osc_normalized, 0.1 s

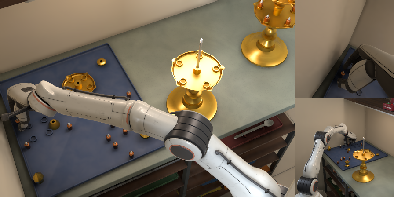R 795 429 30, 8 29 -95, 99 -11 5, 21, tips 22 37 177, 22 96 178, 9 62 105, -14 57 94, -30 56 85. Base. Camera -40 506 1182, 46 -34 -82, -60 -80 -1

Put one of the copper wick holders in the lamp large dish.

[0.000, 0.000, 0.000, 0.000, 0.000, 0.000, 0.79, 0.000, 0.000, 0.000, 0.000, 0.000, 0.000, 0.000, 0.000, 0.000, 0.000, 0.000, 0.000, 0.000, 0.000, 0.000, 0.000, 0.000, 0.000]
